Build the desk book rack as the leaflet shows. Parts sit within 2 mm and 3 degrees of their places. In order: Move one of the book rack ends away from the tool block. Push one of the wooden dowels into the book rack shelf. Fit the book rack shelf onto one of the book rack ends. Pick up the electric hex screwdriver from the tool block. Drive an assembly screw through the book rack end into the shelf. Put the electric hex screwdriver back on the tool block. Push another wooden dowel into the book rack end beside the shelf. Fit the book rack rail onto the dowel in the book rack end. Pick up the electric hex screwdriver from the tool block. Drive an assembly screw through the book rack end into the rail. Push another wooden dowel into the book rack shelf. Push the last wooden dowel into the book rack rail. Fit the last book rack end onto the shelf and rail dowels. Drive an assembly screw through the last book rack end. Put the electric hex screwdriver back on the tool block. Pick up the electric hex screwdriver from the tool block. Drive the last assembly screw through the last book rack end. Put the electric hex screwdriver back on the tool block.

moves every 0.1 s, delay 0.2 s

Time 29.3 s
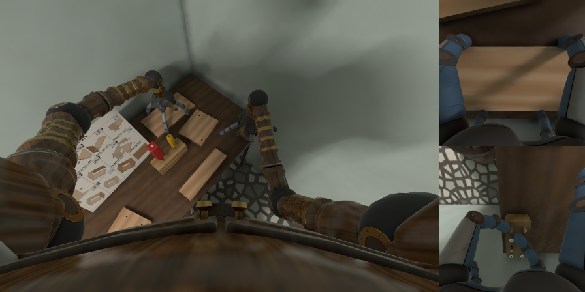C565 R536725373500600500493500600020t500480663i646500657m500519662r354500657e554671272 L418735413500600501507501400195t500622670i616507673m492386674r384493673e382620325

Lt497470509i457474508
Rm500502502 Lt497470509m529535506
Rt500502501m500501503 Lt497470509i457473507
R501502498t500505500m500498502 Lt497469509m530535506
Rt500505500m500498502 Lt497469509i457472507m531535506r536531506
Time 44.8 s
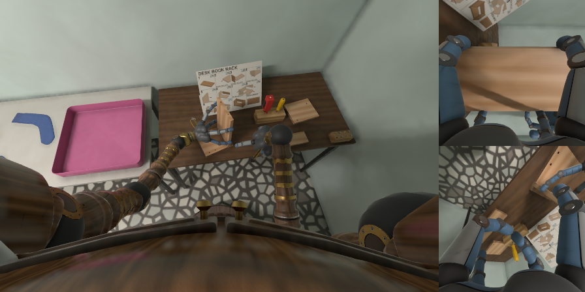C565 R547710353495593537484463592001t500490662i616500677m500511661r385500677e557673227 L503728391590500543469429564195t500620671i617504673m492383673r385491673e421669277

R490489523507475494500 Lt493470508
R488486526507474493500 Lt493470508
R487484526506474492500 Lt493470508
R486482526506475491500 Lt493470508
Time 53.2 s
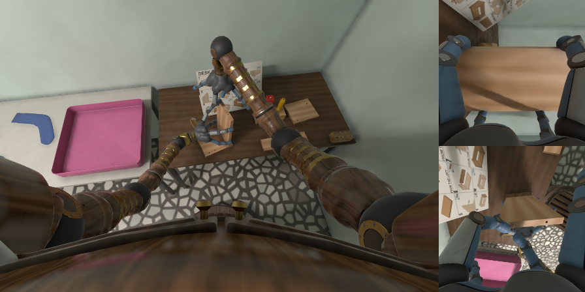C565 R498686401500600500458500409015t500483663i645500658m500517662r355500658e556646319 L503728391590500543469429564195t500620671i617504673m492383673r384491673e421669276

Rt500505500m500495500 Lt493471508
Rt500505500m500495500 Lt493470508
Rt500505500m500495500 Lt493470508
Rt500505500m500495500 Lt493471508
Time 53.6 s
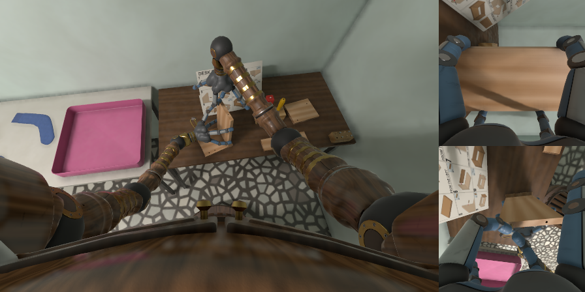C565 R498686400500600500458500409004t500488663i641500662m500512663r354500657e556646319 L503728391590500543469429564195t500620671i617504673m492383673r384491673e421669276

Rt500501499m500498498 Lt493471508
Rt500505496i500500499m500491494r507500506 Lt493471508
R501502499t500502498i495500504m500496497 Lt493470508
R501506499i497500503r508500506 Lt493470508
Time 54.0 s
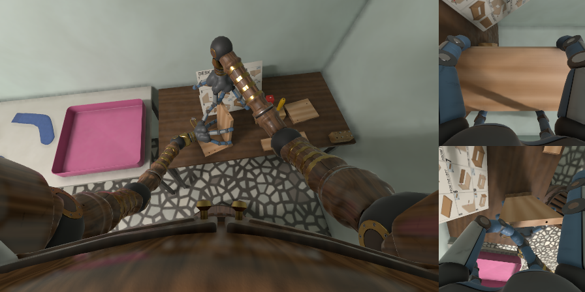C565 R498686400500600500458500409000t500493662i640500663m500508662r355500659e556646319 L503728391590500543469429564195t500620671i617504673m492383673r384491673e421669276

R501509499r508500506 Lt493471508
R500512499t500507495i503500498m500488492r507500505 Lt493471508
R500516499t500515489i501500499m500477481r506500504 Lt493471508
R500520499t500520483i497500502m500470471r508500505 Lt493471508
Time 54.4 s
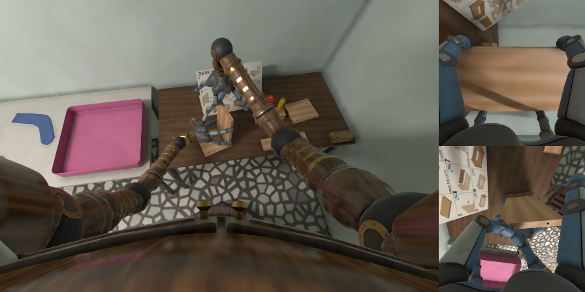C565 R498688401500600500458500409000t500494660i637500665m500508660r366500667e555646319 L503728391590500543469430564195t500620671i617504673m492383673r384491673e421669277

R500522499i495500503r508500505 Lt493471508
R500522499t500518485i497500502m500471474r508500505 Lt493471508
R500521499i499500500r509500505 Lt493471508
Rr507500504 Lt493471508
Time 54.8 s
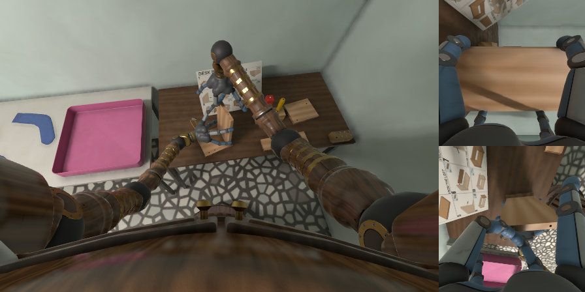C564 R498690402500600501458500409000t500495658i628500672m500508658r375500672e555646319 L503728392590500543469430564195t500620671i617504673m492383673r385491673e421669278

R500519498i502500498r506500503 Lt493471508
Rt500499505i521500484m500501505r474500482 Lt493471508
R500518498t500492505i520500486m500505505r479500487 Lt493471508
R500511498t500487505m500510505r484500489 Lt493471508
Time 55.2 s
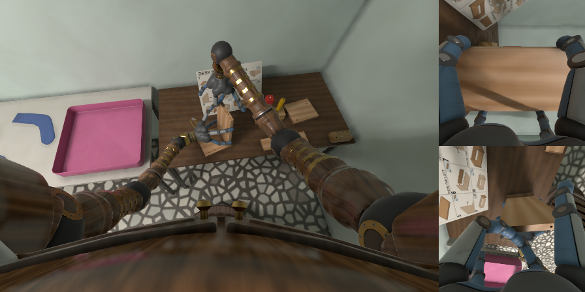C564 R498690403500600501458501409000t500495658i628500672m500508658r375500673e555646320 L503728392590500543469430564195t500620671i617504673m492383673r384491673e421669278

R500501498t500486506r492500493 Lt493471508
R500482499t500486508i505500496 Lt493471508
R500462499t500488508m500506504 Lt493471508
R500451499t500498502e513478522 L499499498500500500500t493471508
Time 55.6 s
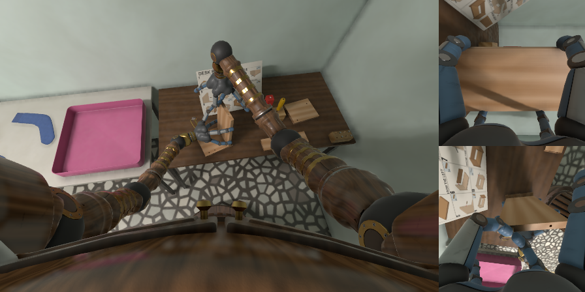C565 R498688401500600500458500409014t500482662i644500659m500516662r356500659e556646319 L503728391590500543469430564195t500620671i617504673m492383673r384491673e421669276

R500451498t500503499m500500501e529465533 Lt493471508
R502460498e530464531 Lt493471508
R503472498e520472521 Lt493471508
R502485498e509483512 Lt493471508
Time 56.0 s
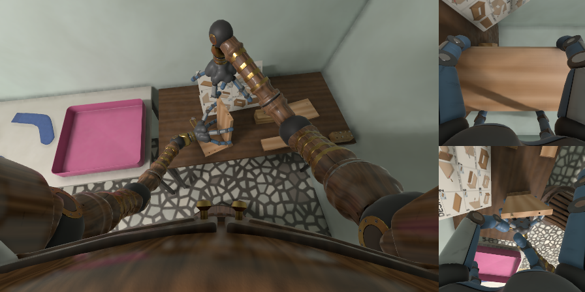C565 R498668401501600501458501409017t500481663i646500657m500518663r354500658e565634329 L502728391590500543469429564195t500620671i617504673m492383673r385491673e421669275

R501494499 Lt493471508
Lt493471508
Lt493471508
Lt493471508
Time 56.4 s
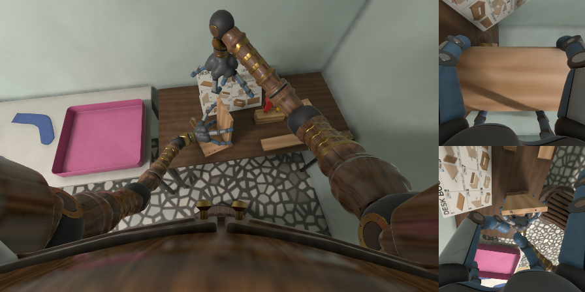C565 R498664400500600500458500409016t500482663i646500657m500518663r354500658e568631331 L502728391590500543469429564195t500620671i617504673m492383673r385491673e421669275

L501493498t493471508
L501485499501500500500t493471508e496502495
L500479499508500503500t493471508e496502492
L499478498517500508500t493471508
L500481497525500512500t493471508
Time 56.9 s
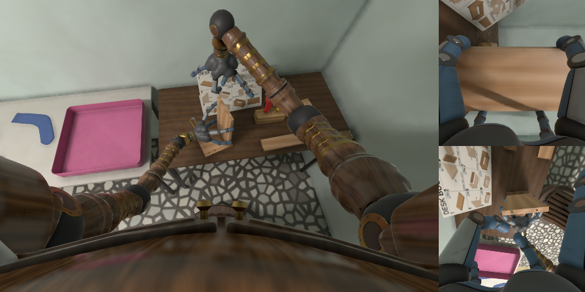C565 R498664400500600500458500409016t500482663i646500657m500518663r354500658e567631331 L503725390590500543470428562195t500620671i617504673m492383673r385491673e420670271

L501485497531500515500t493471508
L501488498533500515500t493471508
L502490498533500515500t493471508
L501492498533500516500t493471508
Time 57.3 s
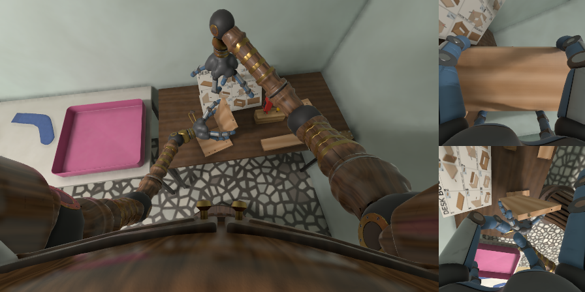C565 R498664400500600500458500409016t500482663i646500657m500518663r354500658e567631331 L502718390590501544488404527195t500620671i617504673m492383673r385491673e424672266

L501494497533500516500t493471508e498500502
L501495497533500515500t493471508e496499503
L500495498533500515500t493471508e499500503
L501496497532500515500t493471508
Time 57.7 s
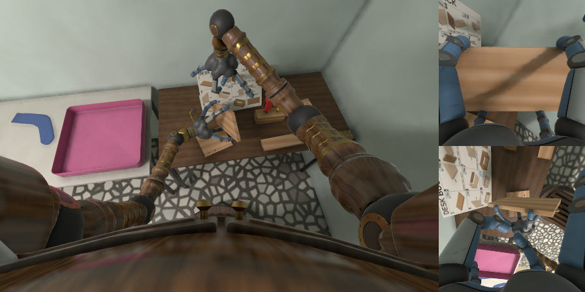C565 R498664400500600500458500409016t500482663i646500657m500518663r354500658e567631331 L503716390590501544513404475195t500620671i617503673m492383672r385491673e425672264

L501497497532500515500t493471508
L501499497533500516500t493471508
L501500497533500516500t493471508
L501500498532500515500t493471508
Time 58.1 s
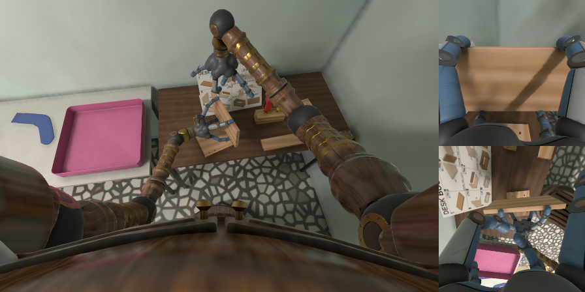C565 R498664400500600500458500409016t500482663i646500657m500518663r354500658e567631331 L503715390590500544533435432195t500620671i617503673m492383673r384491673e427672263

L501500498533500515500t493471508
L500501498533500516500t493471508
L501503497533500516500t493471508
L501504498533500516500t493471508e493498508
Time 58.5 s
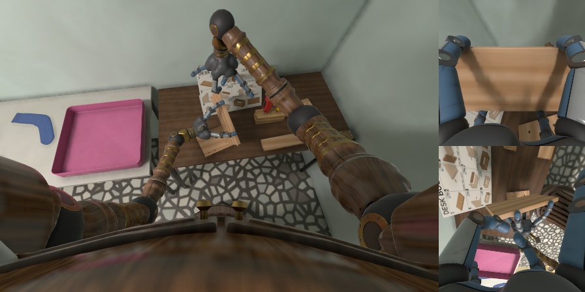C565 R498664400500600500458500409016t500482663i646500657m500518663r354500658e567631331 L503716389590500544544494410195t500620671i617504673m492383673r384491673e428673263

L501506498533500516500t493471508
L499508499530500514500t493471508
L501510498526500513500t493471508
L500509498521500510500t493471508
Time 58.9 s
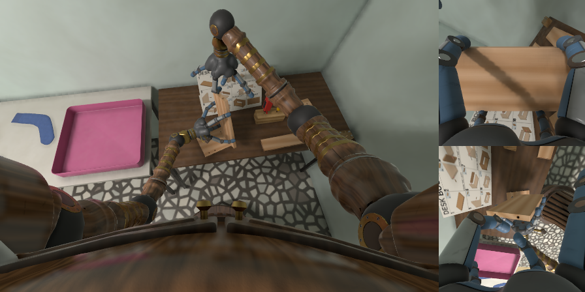C565 R498664400500600500458500409016t500482663i646500657m500518663r354500658e567631331 L504719389590500544539543419195t500620671i617504673m492383673r384491673e427672266

L500507498514500507500t493471508
L500503499507500504500t493471508
L501500498503500501500t493471508
Lt493471508
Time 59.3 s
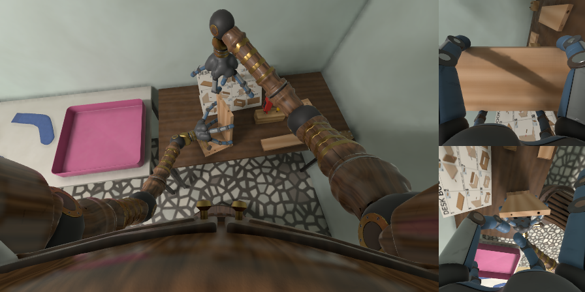C565 R498664400500600500458500409016t500482663i646500657m500518663r354500658e567631331 L504723389590500544532569435195t500620671i617504673m492384673r384491673e426671268

Lt493471508
Lt493471508
L500497498500500501500t493471508
Lt493471508
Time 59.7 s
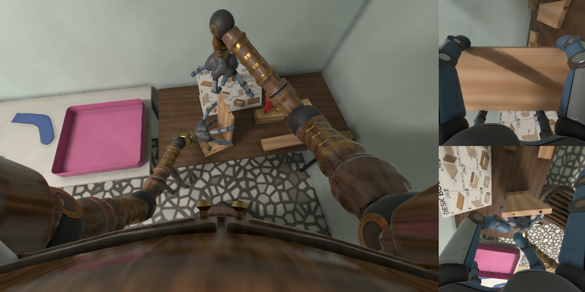C565 R498664400500600500458500409016t500482663i646500657m500518663r354500658e567631331 L504724389590500544531570436195t500620671i617504673m492384673r384491673e426671268

L500498499t493471508
Lt493471508
L500498499501500500500t493471508
L500498498t493471508
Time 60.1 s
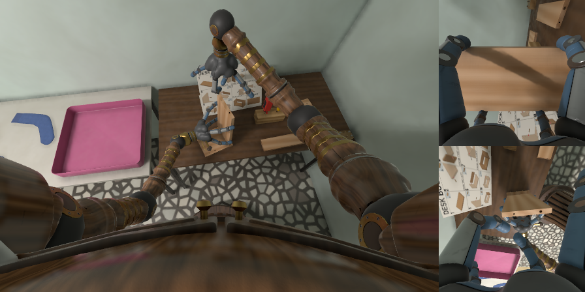C565 R498664400500600500458500409016t500482663i646500657m500518663r354500658e567631331 L504724389590500544531570436195t500620671i617504673m492384673r384491673e426672268

Rt500501500m500498500 Lt493471508
R501500496500497500500t500505500m500494500 L500499498t493471508
R502502493500493500500t500505500e508497502 L499502499t493470508
R505506489500487500500t500505500m500494500e519494502 L498504500t493470508
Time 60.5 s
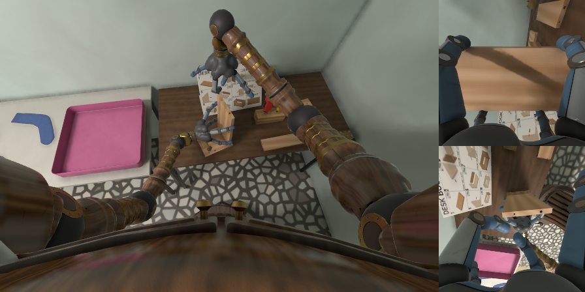C565 R498665400500600500460500409012t500484663i646500657m500515664r354500658e568631331 L504724389590500544531571436195t500620671i617504673m492384673r384491673e426672268

R509509485500482500500t500505500m500494499e528491502 L497504500500499500500t493471508
R510512482500478500500t500505500m500494499e532489501 L498504500t493471508
R511513479500475500500t500505500e534486501 L500503499t493471508
R511513478500474501500t500503497i499500501m500494496r501500501e534483502 L500502499t493470508
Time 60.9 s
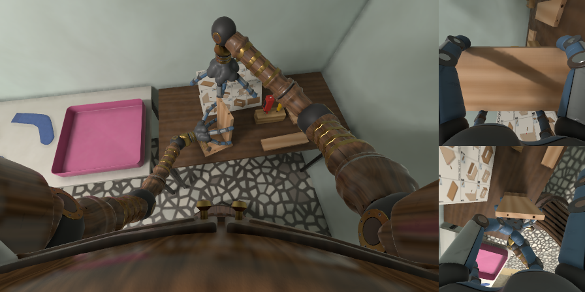C565 R501669394501600500485501401000t500490663i646500657m500508663r354500658e579628331 L502727390590500545532571437195t500620671i617504673m492384673r384491673e426671270

R511514479499474501500t500504496i493500506m500493495r508500506e533480503 L500502498t493470508
R510515480499476500500t500502498i492500507m500495497e525486500 L501501498t493470508
R509515482499479500500i493500506r507500506e517496496 Lt493471508
R506516486499484501500i496500503r504500503 L500499498501500500500t493471508
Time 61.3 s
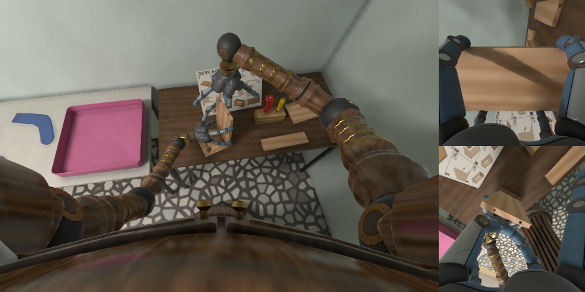C565 R506677384501600501528501404000t500491663i640500663m500507663r361500663e593622331 L502728390590500544531570436195t500620671i617504673m492383673r385491673e425671272

R505517490499488501500i498500501m500497497r505500504 L500499498t493471508
R503517494500493500500t500502498r506500504 Lt493471508
R502515497500497500500i497500502r504500503 Lt493471508
R500509498i495500503 Lt493471508
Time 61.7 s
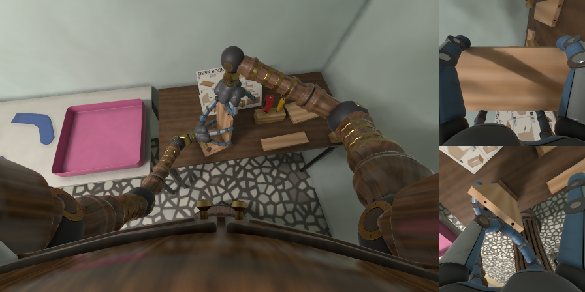C565 R508684381500600500543500409000t500491663i637500665m500507663r366500667e597623328 L502728390590500544531570436195t500620671i617504673m492383673r385491673e425671272

R500503498i495500503 Lt493471508
R500500499t500501499 Lt493471508
Rm500498498 Lt493471508
Lt493471508
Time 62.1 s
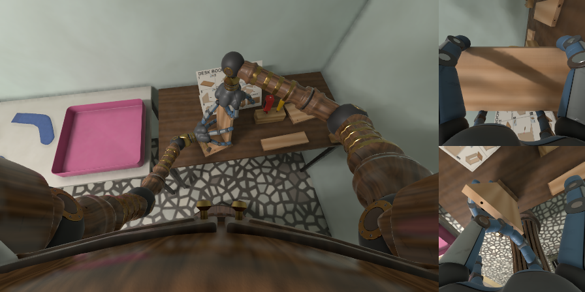C565 R508686381500600500543500410000t500491663i631500668m500507663r368500668e597624328 L502728390590500544531570436195t500620671i617504673m492383673r385491673e425671272

R500501498 Lt493471508
R500504498 Lt493471508
R500507499 Lt493471508
R500508499 Lt493471508
R500507499 Lt493471508
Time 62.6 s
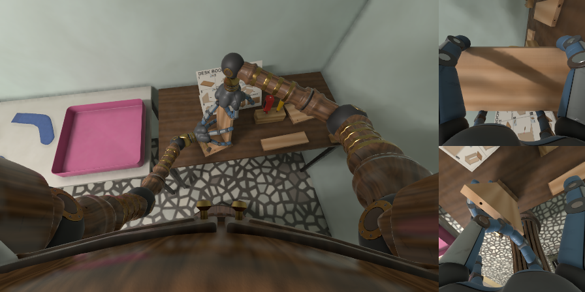C565 R508688381500600500543500410000t500491663i631500668m500507662r368500668e597625327 L502728390590500544531570436195t500620671i617504673m492383673r385491673e425671272

R500506499 Lt493471508
R500506499t500502498m500496497 Lt493471508
R500507499t500510492i501500500m500483487r499500500 L501499499t493470508
R500509499t500518485i498500502m500473475r503500502 L501499499t493470508
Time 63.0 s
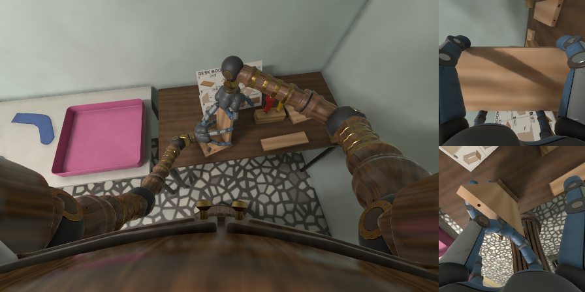C565 R508691381500600500543500410000t500492661i631500668m500507661r368500668e597626327 L502728390590500545531571437195t500620671i617504673m492384673r384491673e425671272

R500510499t500520482i492500505m500470470r506500504 L500500499t493470508
R500511498t500520483r506500504 L500500499t493470508
R501513498t500520484i493500504m499470472r507500504 L500500499t493470508
R501515498i493500503 Lt493471508
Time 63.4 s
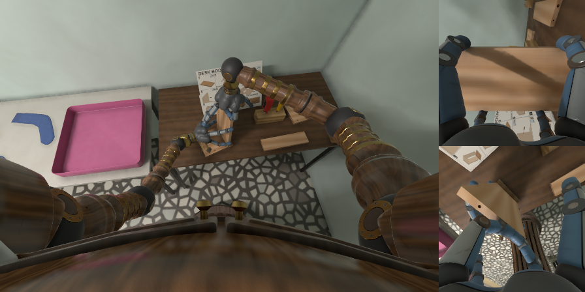C565 R507692382500600500543501410000t500493659i626500672m501505659r373500672e596627327 L502729390590500544531571437195t500620671i617504673m492383673r384491673e425670273

R501517498i494500503r504500502 L501500499t493471508
R501518498i494500503r504500502 L501501499t493471508
Rr504500502 Lt493471508
Rr504500502 Lt493471508
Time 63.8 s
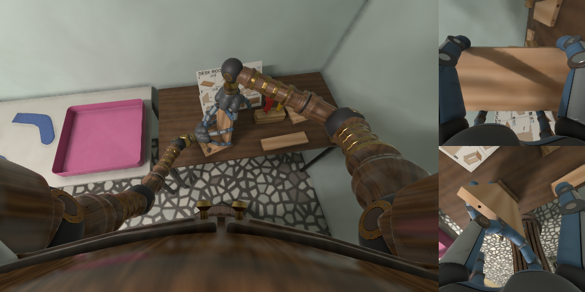C565 R507692382500600501543501410000t500493659i618500676m501506659r378500675e596627328 L502729391590500544531571437195t500620671i617504673m492383673r384491673e425670275

Rr503500501 Lt493471508
Ri499500500r503500501 L500499500500500500500t493471508
Lt493471508
Rr502500500 Lt493471508
Lt493471508
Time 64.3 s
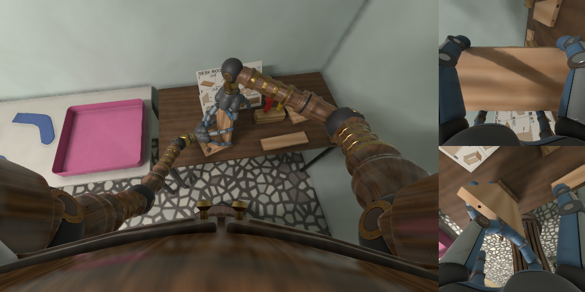C564 R507692383500600501543501410000t500493659i615500677m501506659r385500677e596627328 L502729391590500545531571437195t500620671i617504673m492383673r385491673e425670275

Lt493471508
Lt493471508
Rt500519485m499471473 Lt493471508
Rt500518485m499472473 Lt493471508
Rt500517485m499473473 Lt493471508
R501515498t500515486i502500499m499475475r498500500 L500500500t496483506i473485507m512530508r529514508
R500510497t500506494i512500494m499487488r487500494 Lt499497501i496497502m503504502r504503502
R500501497t500493502i521500489m499505501r482500490 Lt500501500i501500500m500499500r499500500
R500488498t500487506i523500486m499515506r478500486 Lt500501499i501499499m501498499r498501499
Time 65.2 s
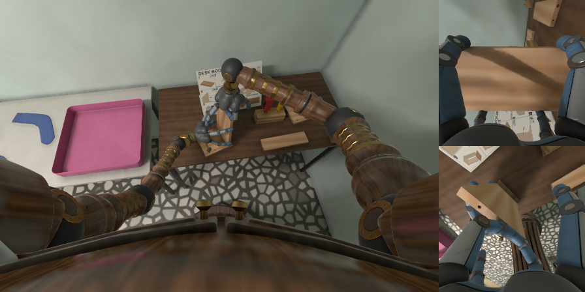C565 R508693382500600501543501410000t500493657i617500676m501506657r383500676e596627328 L502729391590500544531571436195t500620671i617504673m492383673r384490673e425670275

R500475499i516500489m500515506r484500489 Lt500501499i501498499m501499499r498502499
R500468498t500494503m500509504r489500492 Lt500501498i501498498m501498498r498502498
R500470497t500499501i505500496r493500494 Lt500509493i509497495m503490494r489505494
R500478498t500501500i505500496m500499500e501485510 Lt500515488i518495491m505481490r480506490
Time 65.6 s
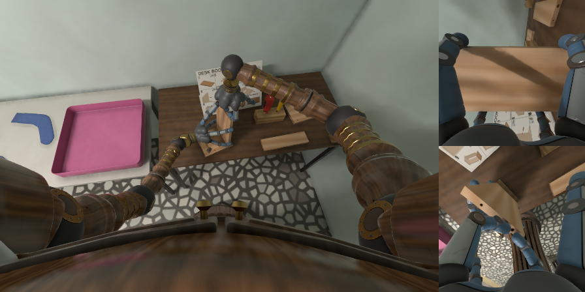C565 R507685381500600500543500410018t500481663i641500662m500518662r360500662e597624328 L502729390590500544531570436195t500623669i621505671m492380671r381490671e425670273

R500487499t500502500e502485509 Lt500515488i518496491m506484492r482508491
R500495499i502500498m500498501 Lt500506495i509498495r491505495
L497500497t500500501m503498499r498503499
Rt500501500 L490500493i499500501
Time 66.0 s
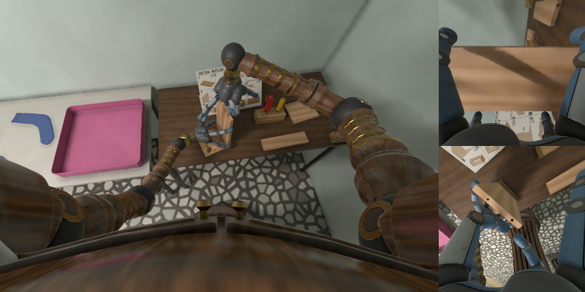C565 R507677381500600500543500410017t500482663i644500659m500519662r354500658e598619331 L502729390590500545531571437195t500638657i638500661m498363662r362498662e425670273

Rt500501500i503500497m500499500 L482500488501500500500t500499501r500501500
R500499499t500501500 L473500484
L469499483
Rt500501500m500499499 L474499486
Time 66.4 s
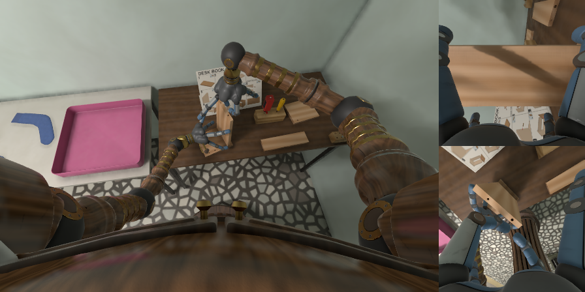C565 R507677381500600500543500410015t500483663i644500660m500517663r354500657e598619331 L496730387589500545531571437195t500637658i638500662m500362662r362500662e425672267

L484499490
Rm500499500 L493499495
Rm500499500
hold
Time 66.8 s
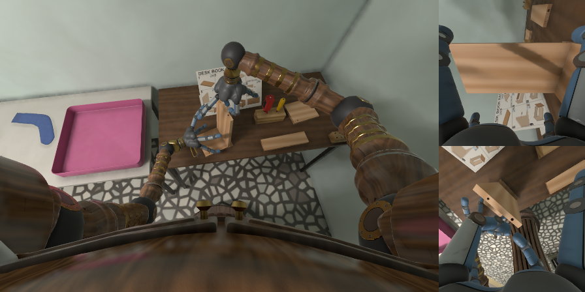C565 R507677381500600500543500410013t500484663i644500660m500517663r354500657e598619331 L487730382589500545531571437195t500637658i638500662m500362662r362500662e427673263

hold
L500499498t500499501i499500500
Lt500494506i494500504m500506504r506500504
Lt500485513i484500510m500516511r516500511
Lt500478517i477500515m500523515r523500515
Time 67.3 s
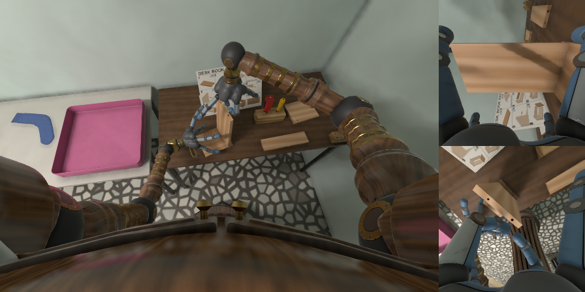C565 R507677381500600500543500410012t500484663i644500660m500516663r354500657e598619331 L487730382590500544531571437195t500633663i634500664m500365664r365500664e427673263

Lt500478514i478500513m500522513r522500513
Lt500487507
Lt500495502
hold
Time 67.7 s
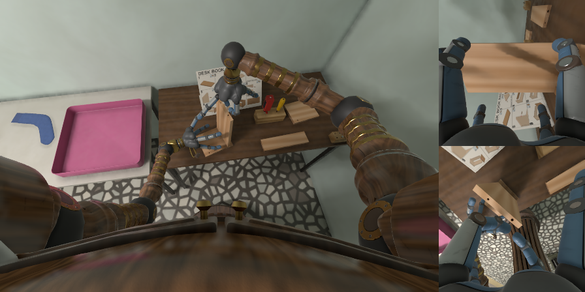C565 R507677381500600500543500410012t500484663i644500660m500516663r354500657e598619331 L487730382590500544531571437195t500610678i612500678m500388678r388500678e427673263

Li499500500m500501500r501500500
Rt500498502i503500498m500502502r501500501
Rt500482512i496500503m500518512r507500506
Rt500450521i482500512m500545519r520500514
